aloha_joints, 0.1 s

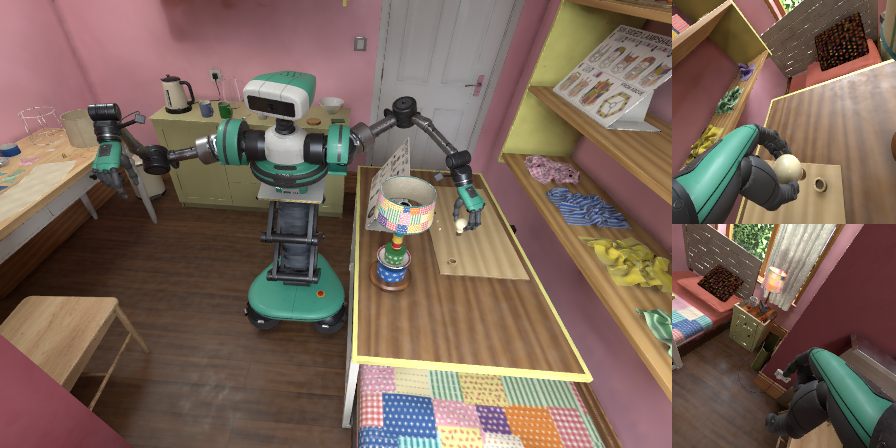R joints 39 72 21 108 88 -104 16, 416 -411 1149, 0 17 -99, 100 10 1, 39, tips 15 10 125, 15 83 126, 6 44 74, -10 40 66, -21 39 59. L joints 64 132 -66 106 102 -45 13, 301 656 1002, -1 1 -100, -84 -54 0, 37, tips 15 -21 124, 24 -72 125, 6 -73 125, -10 -41 57, -21 -41 52. Torso joints 214. Base. Camera 1189 237 1705, -77 -2 -64, -6 100 3
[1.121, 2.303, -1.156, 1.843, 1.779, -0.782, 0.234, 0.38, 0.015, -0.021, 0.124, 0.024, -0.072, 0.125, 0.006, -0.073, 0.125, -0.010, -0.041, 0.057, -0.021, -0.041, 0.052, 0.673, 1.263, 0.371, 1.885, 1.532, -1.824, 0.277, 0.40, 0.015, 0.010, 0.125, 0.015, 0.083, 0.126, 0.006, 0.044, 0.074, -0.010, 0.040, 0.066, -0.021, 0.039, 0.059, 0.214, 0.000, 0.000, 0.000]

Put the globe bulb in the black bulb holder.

[1.125, 2.310, -0.982, 1.798, 1.865, -0.963, 0.176, 0.23, 0.016, -0.031, 0.122, 0.023, -0.067, 0.124, 0.006, -0.067, 0.124, -0.010, -0.042, 0.056, -0.021, -0.041, 0.052, 0.673, 1.263, 0.371, 1.885, 1.532, -1.823, 0.277, 0.40, 0.015, 0.010, 0.125, 0.015, 0.084, 0.126, 0.006, 0.044, 0.074, -0.010, 0.040, 0.066, -0.021, 0.039, 0.059, 0.214, 0.000, 0.000, 0.000]
